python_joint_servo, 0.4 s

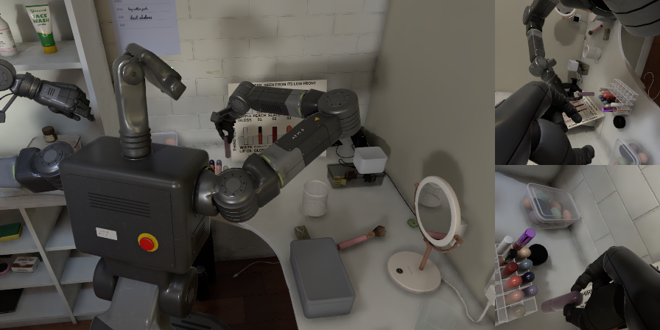R joints 123 40 -108 114 86 -46 20, 485 -57 190, 13 -6 -99, 54 84 2, 7, tips 15 31 124, 15 61 126, 6 46 63, -10 42 57, -22 42 51. L joints 125 108 -59 136 144 -79 -57, 240 283 351, 59 -11 -80, 4 99 -10, 20, tips 15 -22 125, 16 -71 126, 6 -43 74, -10 -40 66, -21 -39 59. Torso joints 189. Base. Camera -565 -414 862, 79 21 -58, 26 -97 -1
right.servo_j([2.153, 0.693, -1.884, 1.993, 1.510, -0.809, 0.344])
right.gripper.move(0.007)
right.move_thumb(0.015, 0.031, 0.124)
right.move_index(0.015, 0.061, 0.126)
right.move_middle(0.006, 0.046, 0.063)
right.move_ring(-0.010, 0.042, 0.057)
right.move_little(-0.022, 0.042, 0.051)
left.servo_j([2.188, 1.887, -1.027, 2.372, 2.516, -1.376, -0.996])
left.gripper.move(0.020)
left.move_thumb(0.015, -0.022, 0.125)
left.move_index(0.016, -0.071, 0.126)
left.move_middle(0.006, -0.043, 0.074)
left.move_ring(-0.010, -0.040, 0.066)
left.move_little(-0.021, -0.039, 0.059)
torso.move(0.189)
base.move(0.000, 0.000, 0.000)

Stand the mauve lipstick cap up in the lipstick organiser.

right.servo_j([2.162, 0.696, -1.888, 2.023, 1.499, -0.806, 0.358])
right.gripper.move(0.000)
right.move_thumb(0.016, 0.039, 0.122)
right.move_index(0.017, 0.052, 0.124)
right.move_ring(-0.011, 0.042, 0.057)
right.move_little(-0.021, 0.041, 0.052)
left.move_index(0.015, -0.071, 0.126)
